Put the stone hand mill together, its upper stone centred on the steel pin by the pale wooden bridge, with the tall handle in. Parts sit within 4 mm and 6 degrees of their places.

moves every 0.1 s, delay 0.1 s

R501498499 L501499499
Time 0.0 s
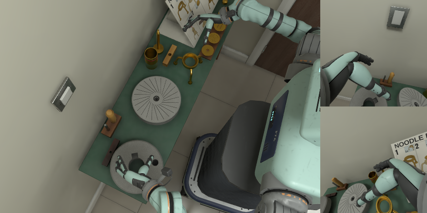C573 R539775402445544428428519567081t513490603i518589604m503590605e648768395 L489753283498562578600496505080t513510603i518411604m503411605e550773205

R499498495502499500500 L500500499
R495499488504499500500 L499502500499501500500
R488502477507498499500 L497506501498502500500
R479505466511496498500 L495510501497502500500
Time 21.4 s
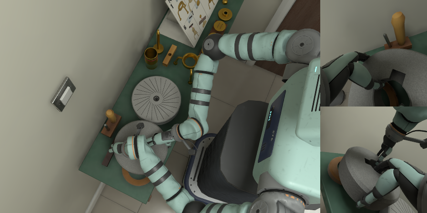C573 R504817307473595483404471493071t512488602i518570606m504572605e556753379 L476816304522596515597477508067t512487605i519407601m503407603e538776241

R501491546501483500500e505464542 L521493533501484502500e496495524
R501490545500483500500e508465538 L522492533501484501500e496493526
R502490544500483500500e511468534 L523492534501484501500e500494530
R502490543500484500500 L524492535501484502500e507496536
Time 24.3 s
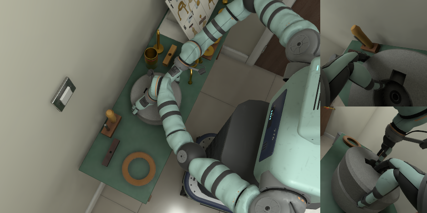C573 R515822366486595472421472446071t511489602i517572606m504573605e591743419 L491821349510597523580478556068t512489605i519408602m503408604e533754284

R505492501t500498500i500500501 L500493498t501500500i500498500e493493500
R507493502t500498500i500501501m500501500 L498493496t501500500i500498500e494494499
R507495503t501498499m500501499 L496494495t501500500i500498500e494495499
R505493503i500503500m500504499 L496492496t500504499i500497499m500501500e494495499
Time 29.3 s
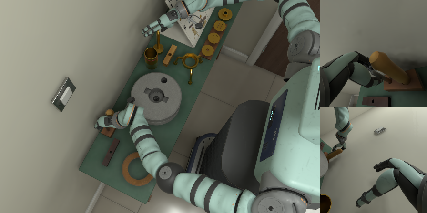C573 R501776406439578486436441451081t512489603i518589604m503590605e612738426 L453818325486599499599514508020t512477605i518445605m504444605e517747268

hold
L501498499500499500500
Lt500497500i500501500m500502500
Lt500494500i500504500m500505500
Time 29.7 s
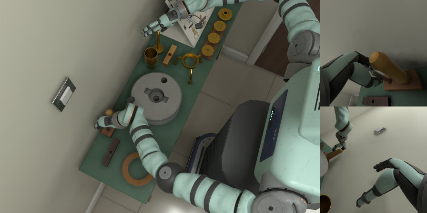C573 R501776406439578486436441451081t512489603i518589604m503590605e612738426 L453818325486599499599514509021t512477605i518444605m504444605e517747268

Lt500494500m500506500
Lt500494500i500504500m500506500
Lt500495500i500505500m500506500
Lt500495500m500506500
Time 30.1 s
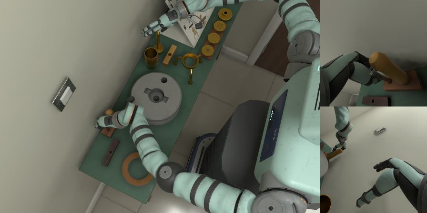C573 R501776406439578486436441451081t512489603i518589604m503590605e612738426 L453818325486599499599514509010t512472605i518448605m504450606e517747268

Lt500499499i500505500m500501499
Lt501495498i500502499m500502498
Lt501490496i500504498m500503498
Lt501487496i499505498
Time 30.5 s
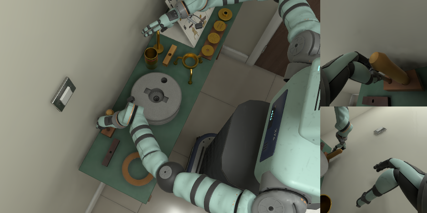C573 R501776406439578486436441451081t512489603i518589604m503590605e612738426 L453818325486599499599514509006t513471605i518452606m503452605e517747268

Lt501490497i499504498
L501495498t500492497i499505498
L501491498
L501484499e493491494
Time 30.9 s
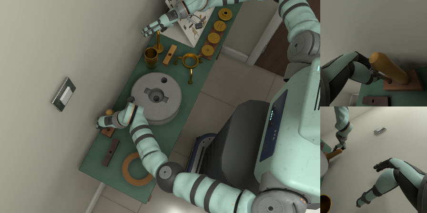C573 R501776406439578486436441451081t512489603i518589604m503590605e612738426 L453818325486599499599514509004t513468604i517451605m503452606e517747268

L501478498e491489491
L503473493500502500500t500491497i500506498m500504498e488489480
L507469487500504500500t501490497i500507498e485487469
L516466482500506500500t501488497m501505498e484487461
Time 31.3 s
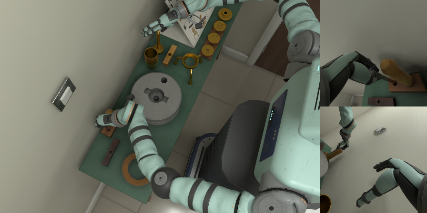C573 R501776407439578486436441451081t512489603i518589604m503590605e612737426 L454809324486599499599514508004t513469604i518451605m503452605e512743262

L525465482500508500500t501488496e487487459
L534468493500510499500i499507497e492489471
L540472508500510499500e496492489
L541478522500510500500e499496507
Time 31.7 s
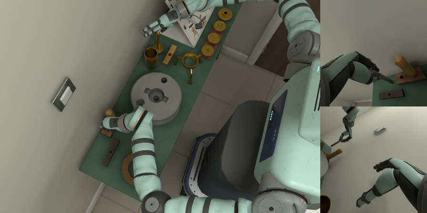C573 R501776406439578486436441450081t512489603i518589604m503590605e612738426 L464795319486599501599514496004t513468604i518451605m504452606e507737246

L540484532500510500500e501499520
L539489539500510499500e504501529
L536494541500509499500e507502534
L533499540500506500500e511504537
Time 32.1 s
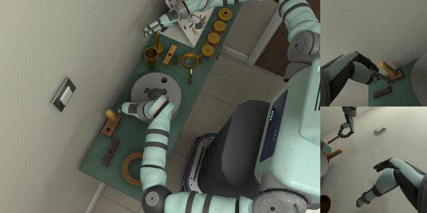C573 R501777407439578486436441451081t512489603i518589604m503590605e612738426 L481789333486599503597514481004t513468604i518451605m504452606e507737252

L529505537500504500500e514506538
L522507529
L514507518
L507504508
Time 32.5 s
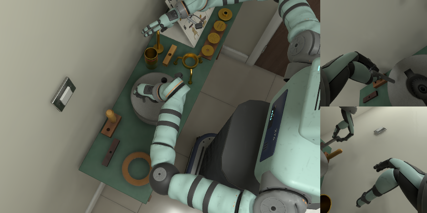C573 R501777407439578486436441451081t512489603i518589604m503590605e612738426 L493791349487599503596514475004t513468604i518451605m504452606e512739267

hold
hold
hold
L506500502
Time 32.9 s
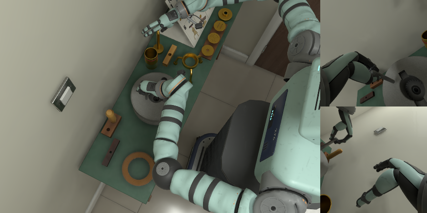C573 R501776406439578486436441451081t512489603i518589604m503590605e612737426 L494792352487599504596514475004t513468604i518451605m504452606e514740270

L512503506499500500500
L516508509497500500500
L519513511497500500500
L517518508
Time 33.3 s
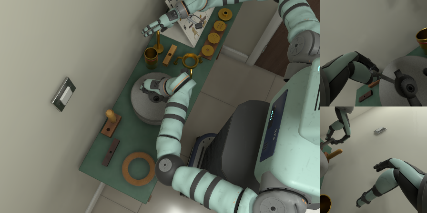C573 R501776406439578486436441451081t512489603i518589604m503590605e612738426 L498795354487599501596513474004t513468604i518451605m504452606e517741274

L512522505t500489496
L506521501e509506508
L503517499
L501513499
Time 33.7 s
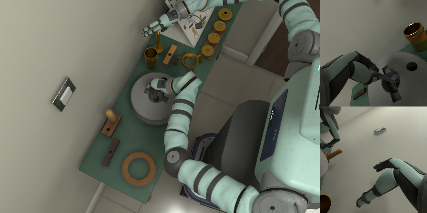C573 R501776406439578486436441451081t512489603i518589604m503590605e612737426 L503805357487599500596513474004t513468604i518451605m504452606e522746279

L501511499
L501512499
L500512499
L500509498
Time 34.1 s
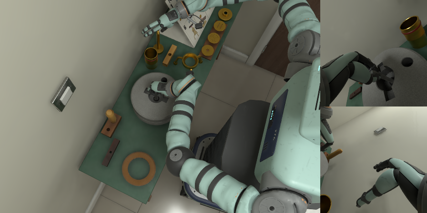C573 R501776406439578486436441451081t512489603i518589604m503590605e612737426 L504811358487599500596513474004t513468604i518451605m504452606e525748280

L501506498
L501503498
hold
hold
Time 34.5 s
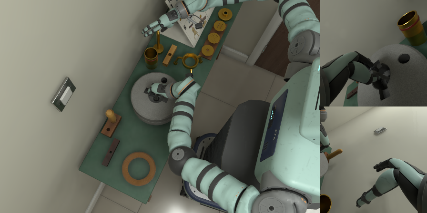C573 R501776406439578486436441451081t512489603i518589604m503590605e612737426 L504814357487599500596513474004t513468604i518451605m504452606e525749280

Rt500503501i500497501m500497500 Lt500492497i500505498m500504498
R501497499t500508501i500492501m500491500 L501497499t500497499i500502499m500501499
Rt500512501i500488501m500488500 Lt500501500i500499500m500499500
R501496498t500512501i500489500m500488500 L501497499t500501500i500499500
Rt500511500i500490500m500488500 L500497499t500502500i500498500m500498500
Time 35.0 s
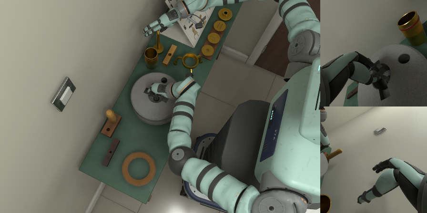C573 R501776407439578486436441451072t512497605i518580606m503582605e612737426 L504814357487599500596513474006t513469604i518450605m504451606e525749280

R501496498t500511500i500490500m500488500 L500496499t500502500i500498500m500497500
R504497498499502499500t500510500i500491500m500490500 L501494499t500506500i500494500m500493500
R509498498498504497500t501507500i500496500m500498500 L501491498t500511500i500489501m500489500
R516499497497506496500t501500500m500498500 L500485497t500515500i500484501m500486500
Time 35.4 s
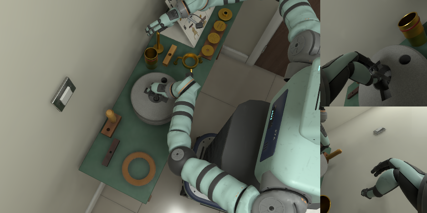C573 R502776406440579486434442452043t512511605i518567606m504567605e614735426 L504813358487599500596513474015t512474605i518446605m504446606e525748280

R523501497495509494500t500499500i500499500 L499481495501499500500t500517500i500483500m500485500e491492495
R526504498494511492500t500512498i500490498m500494499 L495482488505496500500i500489500m500489500
R526508499494512492500t500501500i500498500m500498500 L491484481508493500500i500496500
R523514501494512492500t500507499i500496499m500497499 L487489475511491500500
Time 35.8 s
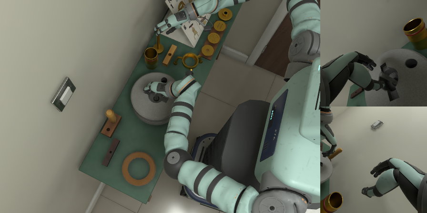C573 R512778406446584488423446467033t513517604i518561605m504564605e622727428 L502806354487599505597514479049t512491605i518428606m504430606e519747273

R520518502493512491500t500496500i500504500m500501500 L484493470513490500500
R516521504493512491500i500503500 L483496468514489499500e489505464
R513524506494512491500 L482497468514489499500e491504465
R510526506494512491500 L481498469513489500500e494505466
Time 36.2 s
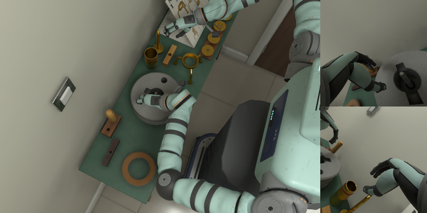C573 R520787408456589489412454488036t513515604i518564605m504564605e624725428 L495803342485596522599516497051t512493605i518429606m504429606e515749257

R507527506494512491500 L481498469513488500500e496506467
R504527507494512491500 L480498470514488500500e500508467
R501527507494512492500 L479499471514489500500e508515466
R499527507494512492500 L477499472514489500500e514520468
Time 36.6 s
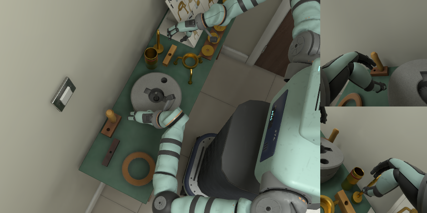C573 R523798411465593487407465506038t513514604i518564605m504564605e620726429 L487802331481591537598514515051t512493605i518429606m504429606e514752245

R498527506494512491500 L476499474514489500500e517521473
R496527505494513491500 L474500480513489500500e517521482
R495527505494513491500 L473500487513489500500e517519492
R495526504495511492500 L474500496513489500500e515517503
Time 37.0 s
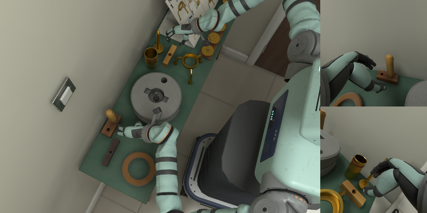C573 R522813414475595483406481529038t513514604i518564605m504564605e610731427 L475802321473581552593508536051t512493605i518429606m504429606e523762233

R495522502496510493500 L476499504513490500500e512513513
R496517500496508494500 L483499508510492500500e508510515
R498509499498505497500 L491498507506495500500e506507513
R500503499499502499500 L497498503
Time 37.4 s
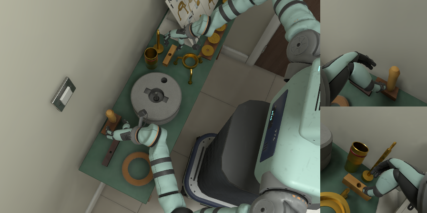C573 R520822415482596480410492542038t513514604i518564605m504564605e604735426 L465802322466572561588500548051t512493605i518429606m504429606e527767238

L500498500501499501500
hold
hold
hold
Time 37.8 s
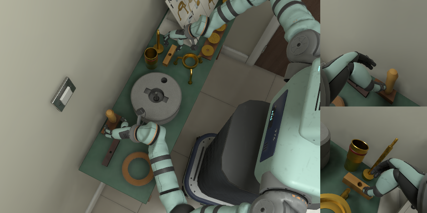C573 R520823415482596479410493543038t513514604i518564605m504564605e603735426 L464802323465571561587500550051t512493605i518429606m504429606e527767239

hold
L501499500
hold
hold
L500498499
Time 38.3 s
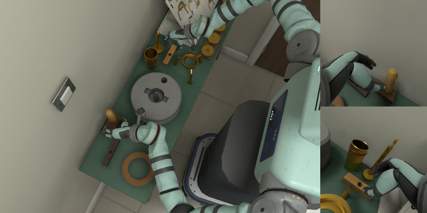C573 R520823415482596479410493543038t513514604i518564605m504564605e603735426 L464802323465571561587500550051t512493605i518429606m504429606e527767239

hold
hold
R500503498t500501500
R499508496t500510499i500494500m500497500
R497515495501500500500t500502500i500498500m500498500
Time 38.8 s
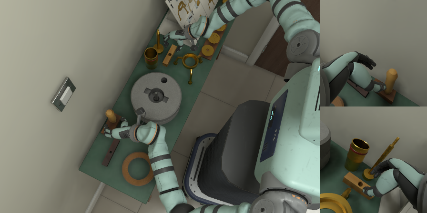C573 R519824415483596479410493543037t513515604i518564605m504564605e603735425 L464802323465571561587500550051t512493605i518429606m504429606e527767239

R496520494t500508499i500495499m500497499
R497521494t500498500i500501500m500499500
R497518494t500498501
R498512496m500501501
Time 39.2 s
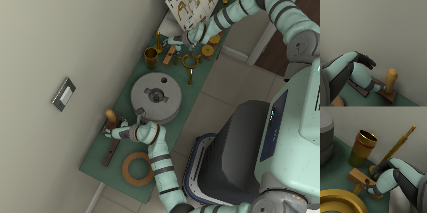C573 R518833413483596480410493543029t513520604i518561605m504561605e601743422 L464802323465571561587500550051t512493605i518429606m504429606e527767239

R499506497
hold
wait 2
Rt500506500i500496500m500495500
hold
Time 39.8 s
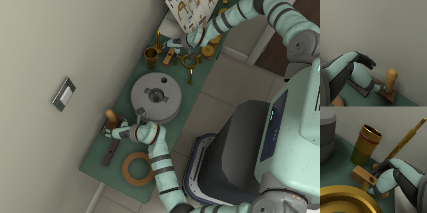C573 R517836412483596480410493543032t513517605i518562605m504562605e600747420 L464802323465571561587500550051t512493605i518429606m504429606e527767239

Rt500506500i500496500m500495500
Rt500505500i500496500m500495500
Rt500505500i500496500m500495500
Rt500500499i500495500m500500499
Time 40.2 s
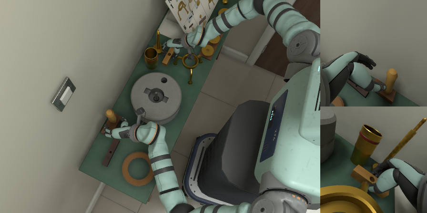C573 R517836412483596480410493543021t513523605i518557605m504556606e600747420 L464802323465571561587500550051t512493605i518429606m504429606e527767239

Rt500507498i500497499m500498499
Rt501514496i500495498m500496498
Rt502519494i500492497m500494498
Rt502517495
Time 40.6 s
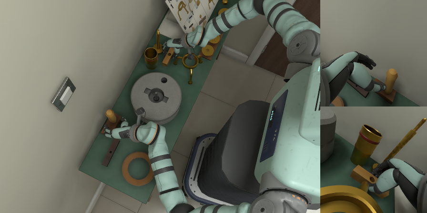C573 R517836412483596480410493543019t513524605i518556605m504556605e600747420 L464802323465571561587500550051t512493605i518429606m504429606e527767239

R501496499i499490497
R501492499
R501485498500497500500
R501477498500493500500
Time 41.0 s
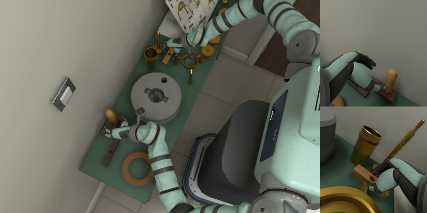C573 R517835412483596480410493543018t513525604i517556605m503556605e601744421 L464802323465571561587500550051t512493605i518429606m504429606e527767239

R501470495500489500500
R502466492500484500500
R503465488500481500500
R504465485500481499500
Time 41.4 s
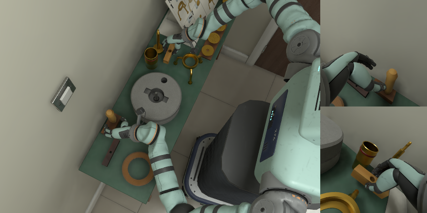C573 R518824410486596478404492528018t513525604i517556605m503556605e600734425 L464802323465571561587500550051t512493605i518429606m504429606e527767239

R505467482500481499500
R504468479499481500500
R503470477499481500500
R503472475500480500500
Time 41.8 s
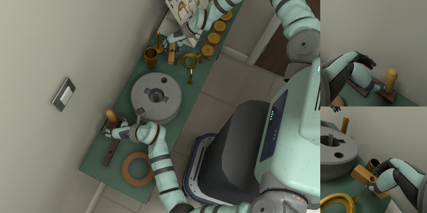C573 R519810403493596475400492500018t513525604i517556605m503556605e596718428 L464802323465571561587500550051t512493605i518429606m504429606e527767239

R502474472500480499500
R500476470500481499500t500516495
R498479469500481499500
R496482468500480500500e476483490
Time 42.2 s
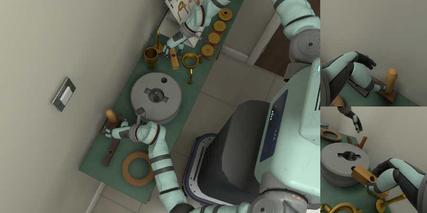C573 R520799392500597474404493472018t513525604i517556605m503556605e588705426 L464802323465571561587500550051t512493605i518429606m504429606e527767239

R493485466500480500500e474489488
R491489466500481499500e471493486
R488494466500481499500e467497483
R485499467500481500500
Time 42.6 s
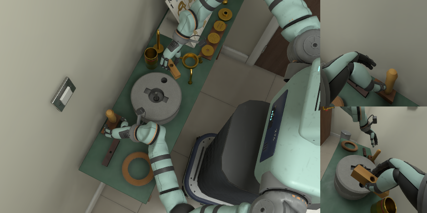C573 R518793378508597475417493445018t512525604i517556605m503556605e578699420 L464802323465571561587500550051t512493605i518429606m504429606e527767239

R482503468500481500500
R480507471500481500500 L501498499
R480512475500482501500
R481516480500483501500
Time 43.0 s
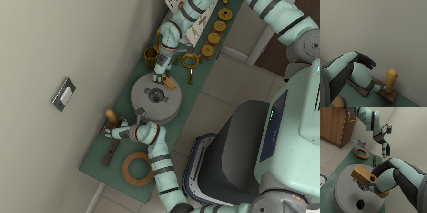C573 R510795364516596479437494423018t512525604i517556605m503556605e563702411 L464802323465571561587500550051t512493605i518429606m504429606e527767239

R484515485500485500500
R489511490500490500500
R495506495500495501500
R499502498500498501500
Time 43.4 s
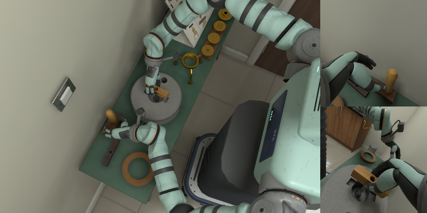C573 R503802358520596482455493411018t512525604i517556605m503556605e553711401 L464802323465571561587500550051t512493605i518429606m504429606e527767239

hold
hold
hold
hold
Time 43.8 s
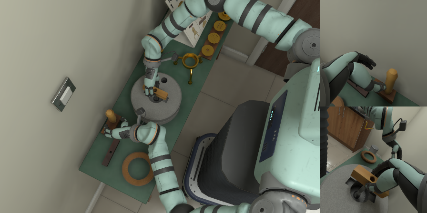C573 R502803357520596483457493410018t512525604i517556605m503556605e552712400 L464802323465571561587500550051t512493605i518429606m504429606e527767239

hold
R502499500
hold
hold
R501498500
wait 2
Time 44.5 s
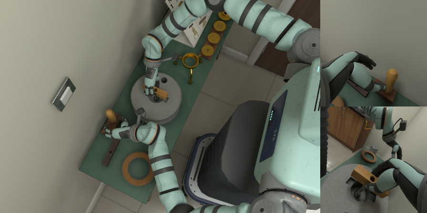C573 R503803358520596483456493410018t512525604i517556605m503556605e552712400 L464802323465571561587500550051t512493605i518429606m504429606e527767239

R502501500501500501500
R503504500501499502500
R503507500
R503509500
R502511499
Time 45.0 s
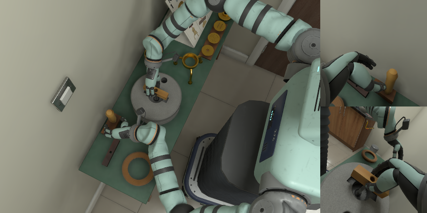C573 R503805358519597484457493410018t512525604i517556605m503556605e553714400 L464802323465571561587500550051t512493605i518429606m504429606e527767239

R501512499
R501512499501500501500
R501509499
R501506499
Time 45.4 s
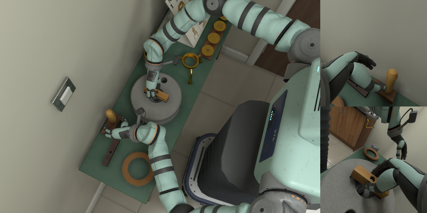C573 R503811358518597484457493410018t512525604i517556605m503556605e552719399 L464802323465571561587500550051t512493605i518429606m504429606e527767239

R501504499
hold
hold
hold
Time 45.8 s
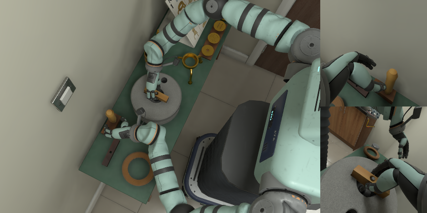C573 R504813358518597484457493410018t512525604i517556605m503556605e552721398 L464802323465571561587500550051t512493605i518429606m504429606e527767239

R501499499
R502499499500499500500
hold
R501499499
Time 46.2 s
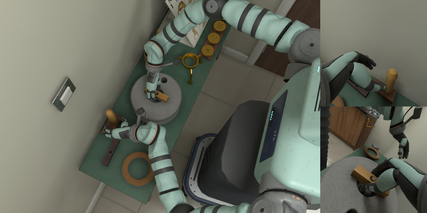C573 R504814358518597484458493410018t512525604i517556605m503556605e552721398 L464802323465571561587500550051t512493605i518429606m504429606e527767239

hold
hold
hold
R501502500
R501504500
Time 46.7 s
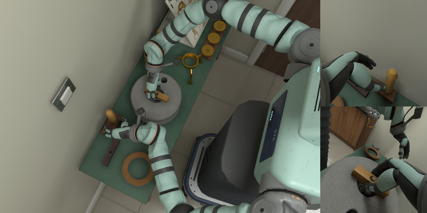C573 R504814358518597484458493409018t512525604i517556605m503556605e552721398 L464802323465571561587500550051t512493605i518429606m504429606e527767239

R501504499
R501503499
hold
hold
